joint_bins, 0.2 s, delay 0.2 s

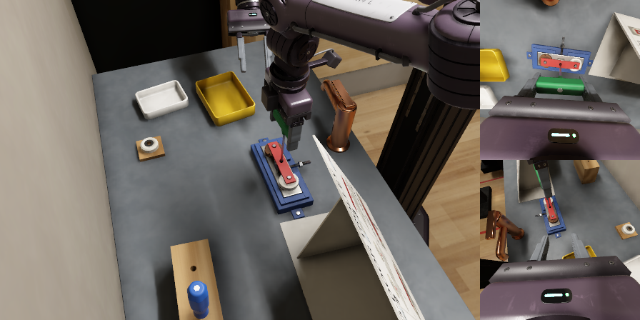R joints 27 50 -48 115 -53 -6 -136, 405 -25 167, 12 74 -66, 99 -16 0, 45. L joints 88 45 -104 115 -76 -9 165, 399 164 154, 1 0 -100, -10 100 0, 76. Torso joints 883. Base. Camera 612 704 774, -14 -61 -78, -97 24 -2

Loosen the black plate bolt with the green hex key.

129 128 129 129 127 128 129 103 142 126 113 131 137 135 84 153 126 128 128 128
